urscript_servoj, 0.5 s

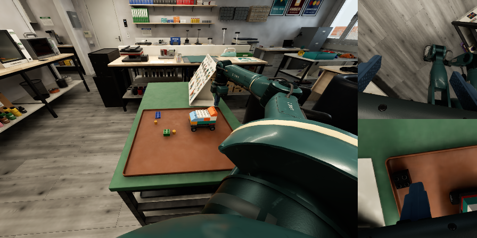R joints 77 80 -70 59 -96 95 -76, 392 -660 936, 0 -1 -100, -82 57 0, 0. L joints 133 90 -109 137 108 -106 50, 271 331 1023, 1 0 -100, 1 -100 0, 110. Torso joints 357. Base. Head -44 37. Camera 92 -60 1299, 57 -55 -60, -69 -72 0
servoj([1.3374, 1.3989, -1.2270, 1.0370, -1.6696, 1.6511, -1.3327]) # right
rq_move(255) # right
servoj([2.3231, 1.5624, -1.9002, 2.3872, 1.8868, -1.8422, 0.8764]) # left
rq_move(0) # left
set_torso([0.357])
set_base([0.000, 0.000, 0.0000])
set_head([-0.7661, 0.6492])

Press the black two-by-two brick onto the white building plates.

servoj([1.3371, 1.3422, -1.2320, 0.9430, -1.6929, 1.6347, -1.3858]) # right
rq_move(162) # right
